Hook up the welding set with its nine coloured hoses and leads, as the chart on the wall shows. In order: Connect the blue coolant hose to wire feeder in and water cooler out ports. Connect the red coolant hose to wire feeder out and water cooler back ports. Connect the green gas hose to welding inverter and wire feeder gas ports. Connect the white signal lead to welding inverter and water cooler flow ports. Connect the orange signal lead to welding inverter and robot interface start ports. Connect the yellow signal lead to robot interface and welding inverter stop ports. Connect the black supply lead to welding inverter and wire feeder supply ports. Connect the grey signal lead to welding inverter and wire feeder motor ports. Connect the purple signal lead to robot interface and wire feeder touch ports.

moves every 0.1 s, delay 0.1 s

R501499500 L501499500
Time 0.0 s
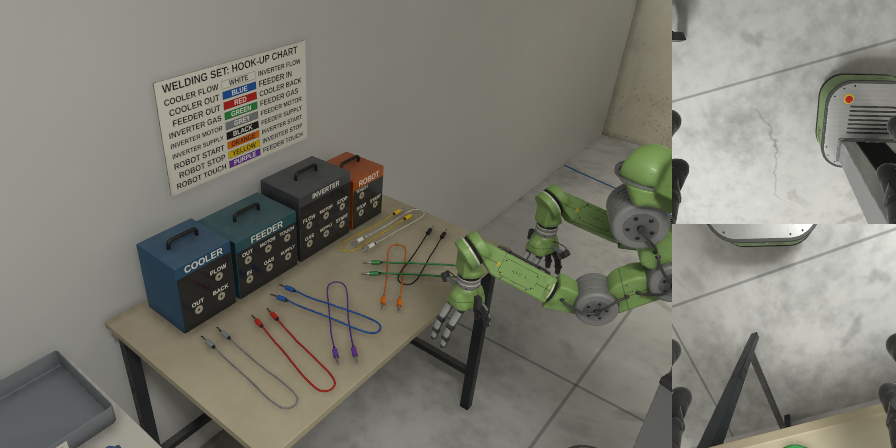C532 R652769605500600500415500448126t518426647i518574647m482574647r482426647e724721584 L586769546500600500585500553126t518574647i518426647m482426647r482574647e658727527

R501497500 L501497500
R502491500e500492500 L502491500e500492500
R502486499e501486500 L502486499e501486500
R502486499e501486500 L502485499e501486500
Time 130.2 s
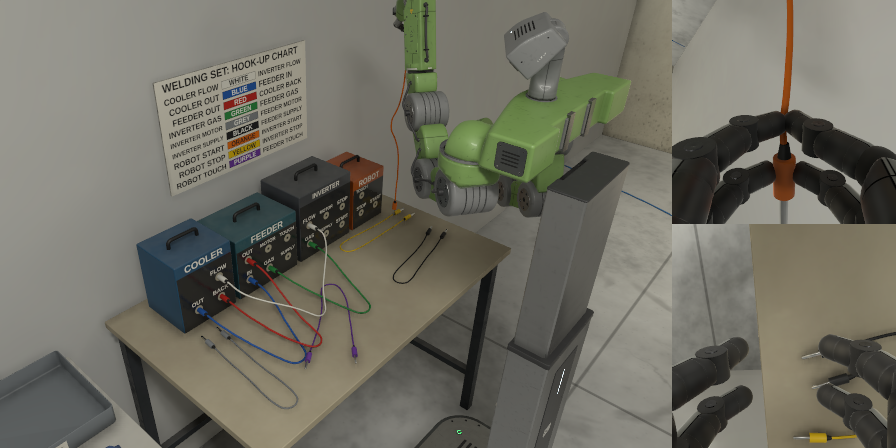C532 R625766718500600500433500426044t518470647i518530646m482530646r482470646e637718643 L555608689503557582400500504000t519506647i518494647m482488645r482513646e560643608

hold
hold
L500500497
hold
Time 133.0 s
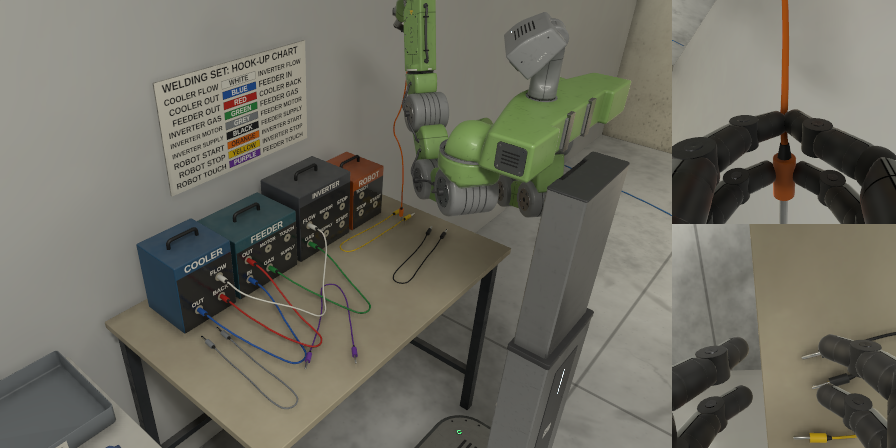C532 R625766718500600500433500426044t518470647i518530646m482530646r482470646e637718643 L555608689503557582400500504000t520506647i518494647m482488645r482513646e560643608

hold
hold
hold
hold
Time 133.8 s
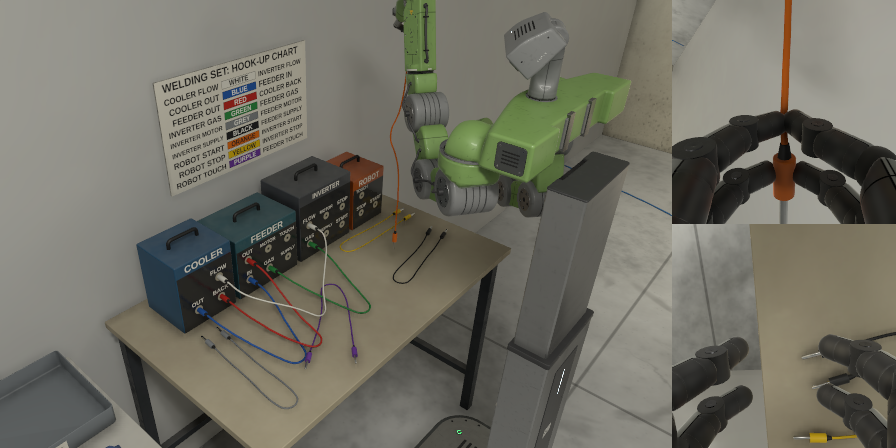C532 R625766718500600500433500426044t518470647i518530646m482530646r482470646e637718643 L555608689503557582400500504000t520506647i518494647m482488645r482513646e560643608

hold
hold
hold
hold
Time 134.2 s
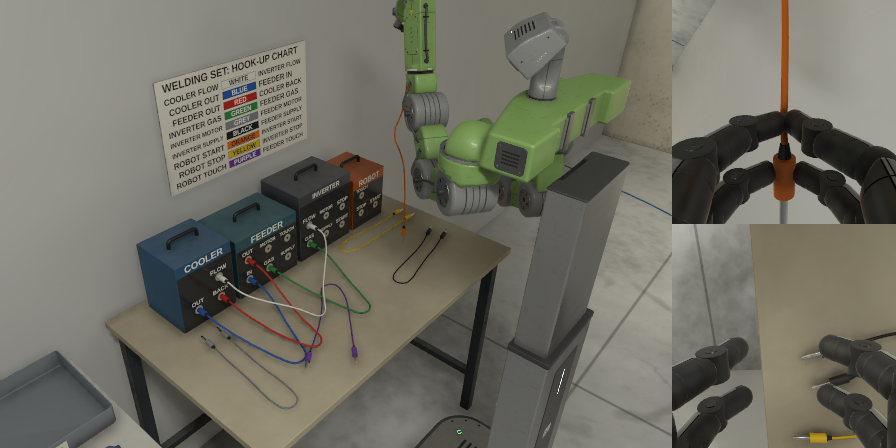C532 R625766718500600500433500426044t518470647i518530646m482530646r482470646e637718643 L555608689503557582400500504000t520506647i518494647m482488645r482513646e560643608

hold
hold
hold
hold
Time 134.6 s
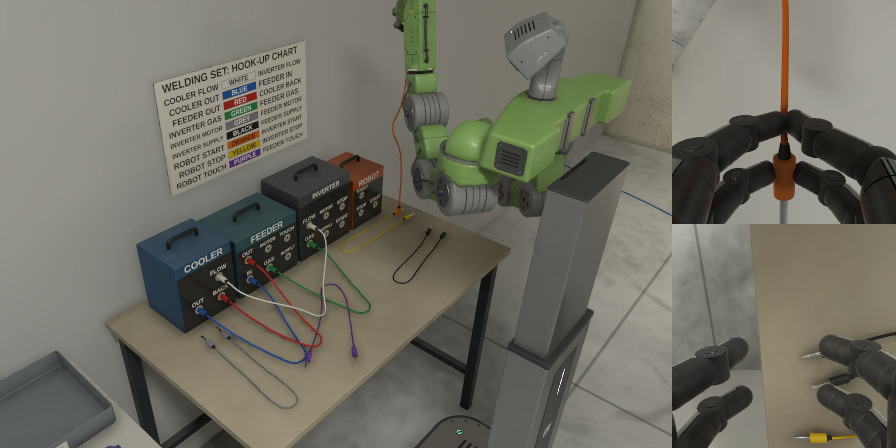C532 R625766718500600500433500426044t518470647i518530646m482530646r482470646e637718643 L555608689503557582400500504000t520506647i518494647m482488645r482513646e560643608

hold
hold
hold
hold
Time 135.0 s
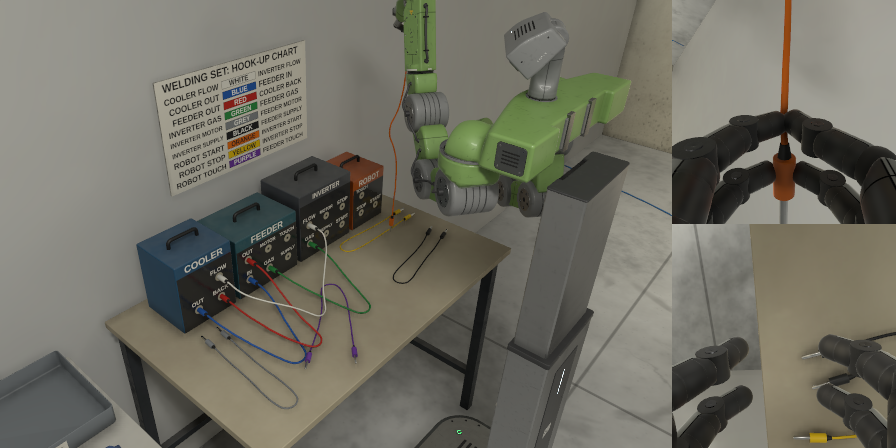C532 R625766718500600500433500426044t518470647i518530646m482530646r482470646e637718643 L555608689503557582400500504000t520506647i518494647m482488645r482513646e560643608

hold
hold
hold
hold
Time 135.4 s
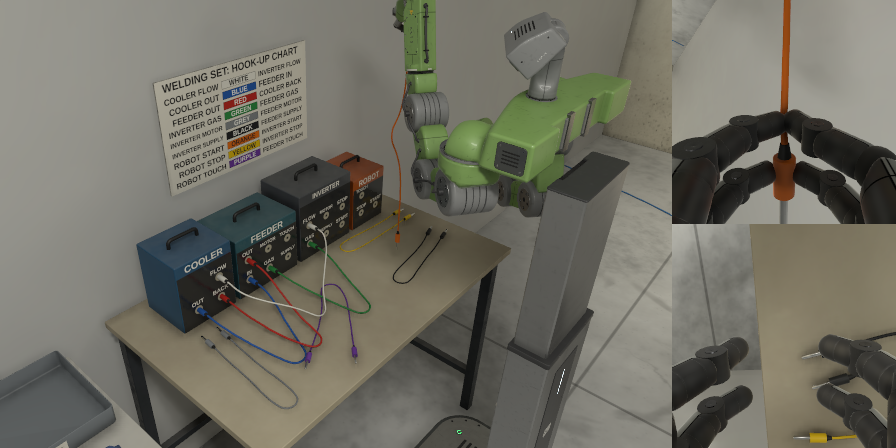C532 R625766718500600500433500426044t518470647i518530646m482530646r482470646e637718643 L555608689503557582400500504000t520506647i518494647m482488645r482513646e560643608

hold
hold
hold
hold
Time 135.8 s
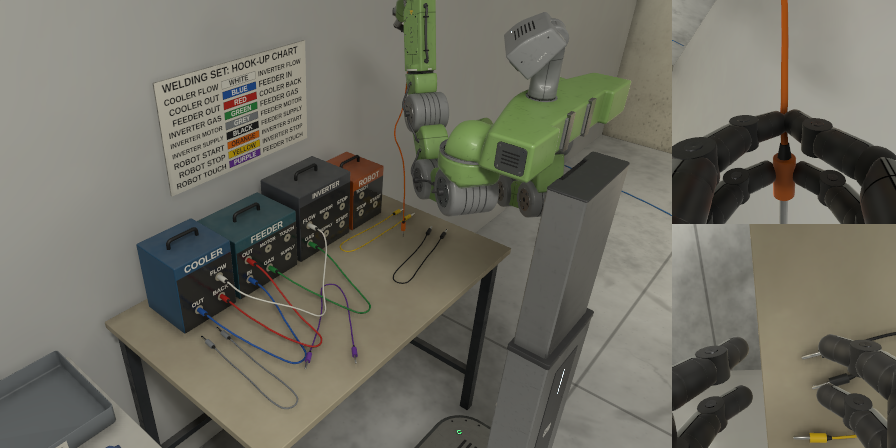C532 R625766718500600500433500426044t518470647i518530646m482530646r482470646e637718643 L555608689503557582400500504000t520506647i518494647m482488645r482513646e560643608

hold
hold
hold
hold
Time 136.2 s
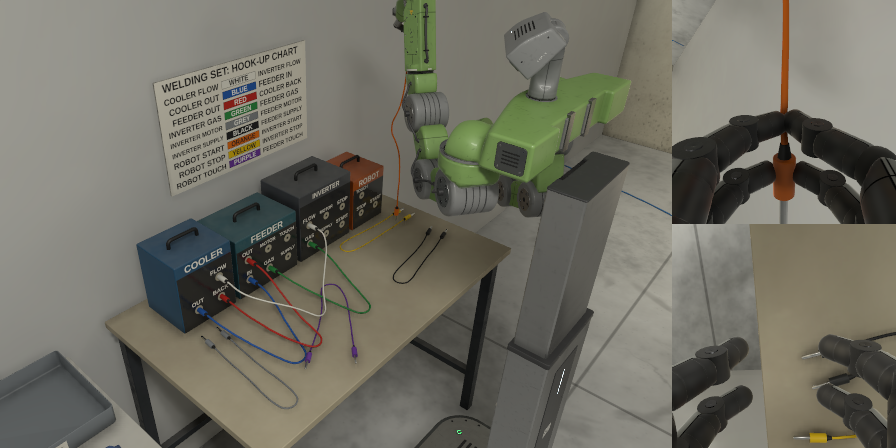C532 R625766718500600500433500426044t518470647i518530646m482530646r482470646e637718643 L555608689503557582400500504000t520506647i518494647m482488645r482513646e560643608

hold
hold
hold
hold
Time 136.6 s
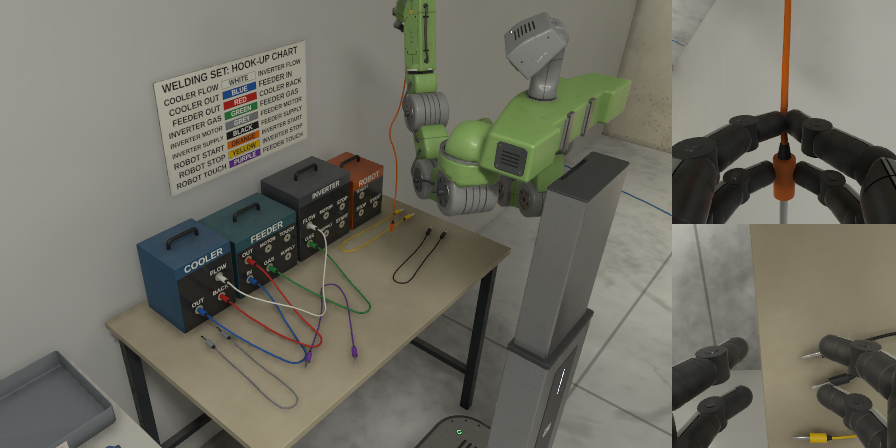C532 R625766718500600500433500426044t518470647i518530646m482530646r482470646e637718643 L555608689503557582400500504000t520506647i518494647m482488645r482513646e560643608

hold
hold
hold
hold
